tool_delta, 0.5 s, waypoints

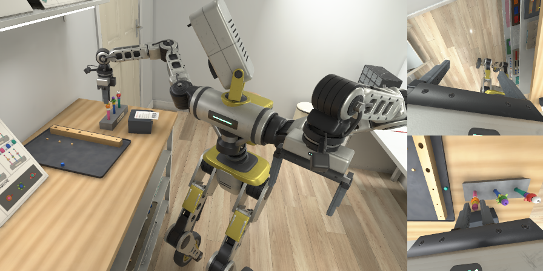R -404 596 1238, 0 100 0, -4 0 100, 23. L 231 367 418, 0 100 0, -81 0 58, 110. Base. Camera 742, 5 52 85, 99 -10 0

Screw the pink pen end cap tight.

R499500500500500499487 L500500500 B500500500
